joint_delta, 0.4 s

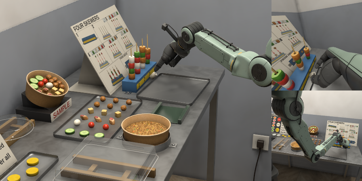R joints 0 21 84 -11 -59 73, 793 4 62, 48 41 -78, 56 -82 -9, 14, tips 19 33 148, 21 80 151, 8 53 89, -13 48 80. Torso joints 636. Base. Camera -542 1154 672, 73 -56 -38, -62 -79 -2

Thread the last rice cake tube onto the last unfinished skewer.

R501496497504508503501t500500500i500500500m500500500r500500501
